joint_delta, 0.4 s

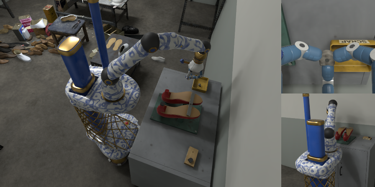R joints -13 36 23 79 -14 69 -23, 525 245 126, -2 -1 -100, 50 86 -2, 16, tips 0 -18 131, 13 8 131, -13 7 132. Torso joints 552. Base. Camera 452 -600 986, -19 56 -81, 94 34 2

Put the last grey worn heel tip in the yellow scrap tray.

R427645483308471538522485t500515490i480487483m520489481 B500500500
